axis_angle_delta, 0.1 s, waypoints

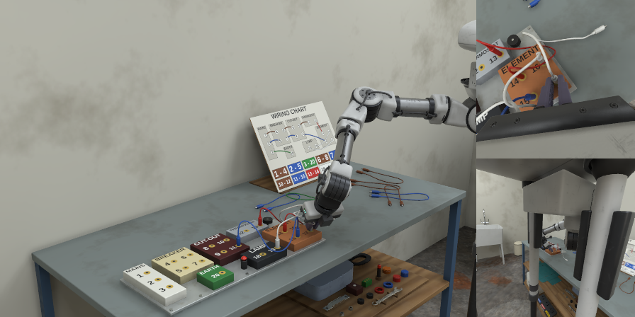R 487 500 59, 59 -27 -76, -40 -91 1, 10. Base. Camera -545 1742 772, 70 -65 -30, -68 -73 -2

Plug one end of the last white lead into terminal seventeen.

position: -0.1 -0.1 0.1; rotation: -0.19 0.97 0.11 0.6; gripper: 2.6
base: 0.0 0.0 0.0
